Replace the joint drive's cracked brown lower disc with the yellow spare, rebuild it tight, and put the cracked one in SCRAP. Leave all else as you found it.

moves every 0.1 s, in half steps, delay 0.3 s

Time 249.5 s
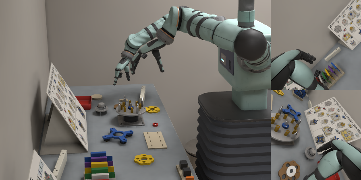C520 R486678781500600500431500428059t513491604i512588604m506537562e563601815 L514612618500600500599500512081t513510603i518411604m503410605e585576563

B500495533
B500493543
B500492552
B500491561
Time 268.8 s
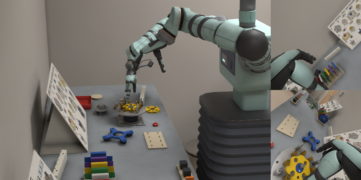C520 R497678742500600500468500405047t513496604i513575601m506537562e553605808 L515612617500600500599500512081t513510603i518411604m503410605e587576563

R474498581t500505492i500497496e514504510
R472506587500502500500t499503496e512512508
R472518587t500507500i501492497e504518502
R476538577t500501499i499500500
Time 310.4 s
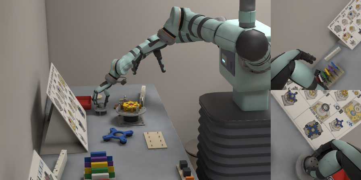C520 R461700762500600500404500471023t513522604i518558605m503558605e543623796 L515612617500600500599500512081t513510603i518411604m503410605e587576563

R504490500
R504482500
R502466500
R502454500
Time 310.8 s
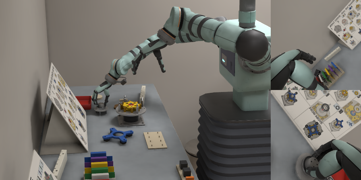C520 R461700762500600500404500471023t513522604i517557605m503558605e543622796 L515612617500600500599500512081t513510603i518411604m503410605e587576563

R504456498
R504464498
R502478500
hold
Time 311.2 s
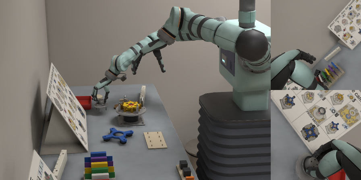C520 R461694762500600500404500471023t513522604i517557605m503558605e544618799 L515612617500600500599500512081t513510603i518411604m503410605e587576563

hold
hold
R508484496500496500500e498488500
R516472492500490500500
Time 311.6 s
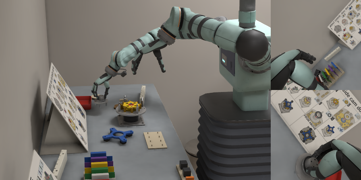C520 R461690762500600500404500471023t513522604i517557605m503558605e544617799 L515612617500600500599500512081t513510603i518411604m503410605e587576563

R526454485500482500500
R534440479500474500500
R541426475500466500500
R551422469500458500500
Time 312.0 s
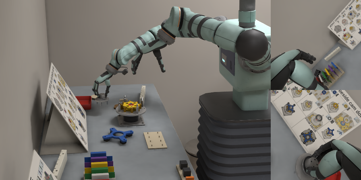C520 R464685760500600500407500464023t513522604i517557605m503558605e546613801 L515612617500600500599500512081t513510603i518411604m503410605e587576563

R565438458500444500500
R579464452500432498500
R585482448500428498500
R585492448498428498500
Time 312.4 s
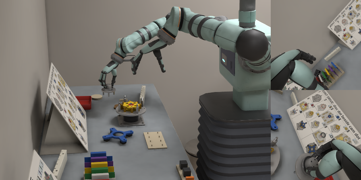C520 R475671753499600501423500436023t513522604i517557605m503558605e551605806 L515612617500600500599500512081t513510603i518411604m503410605e587576563

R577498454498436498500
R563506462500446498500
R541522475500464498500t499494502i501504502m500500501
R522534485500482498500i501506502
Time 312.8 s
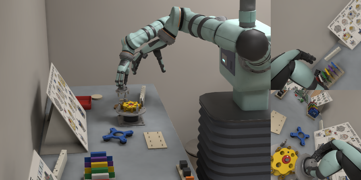C520 R492669743499600500465500406011t514529603i517551604m503555605e554607808 L515612617500600500599500512081t513510603i518411604m503410605e587576563

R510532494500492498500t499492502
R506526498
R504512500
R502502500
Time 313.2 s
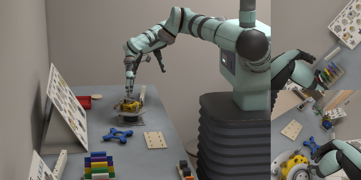C520 R498676739500600500482500402018t513525604i518555605m503555605e553611807 L515612617500600500599500512081t513510603i518411604m503410605e587576563

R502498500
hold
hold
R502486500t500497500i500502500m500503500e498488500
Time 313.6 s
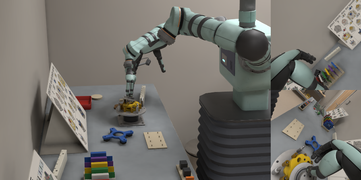C520 R498678739500600500482500402019t513524604i518555605m503555605e553613807 L515612617500600500599500512081t513510603i518411604m503410605e587576563

R502474502498502500500t500492500i500508500m500508500
R502472506494506502500t500488500i500512500m500512500
R504476512488510502500
R504486520480514504500
